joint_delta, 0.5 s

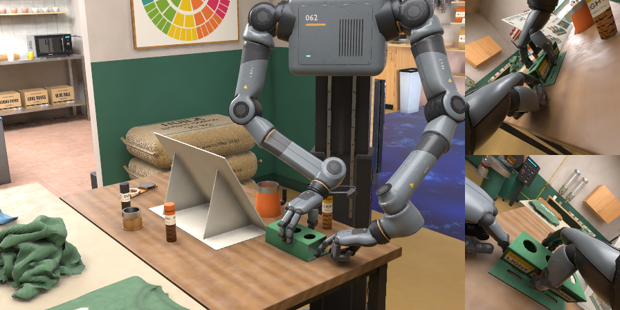R joints 15 16 -85 75 -29 -90 126, 392 -53 836, 23 -17 -96, 80 -53 28, 64, tips 17 6 123, 27 86 124, 6 87 124, -14 43 57. L joints 19 24 -43 62 100 -51 -98, 435 69 791, 1 -31 -95, -4 95 -31, 0, tips 35 -77 95, 30 -110 121, 6 -40 65, -13 -37 59. Torso joints 874. Base. Camera 1749 239 1459, -91 -32 -26, -32 95 -3

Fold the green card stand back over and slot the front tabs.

R501499501498503503498490t500500500i500499500m500499500r500498506 L505498485491477516515500t500500500i498522505m500500501r500500500 B500500500
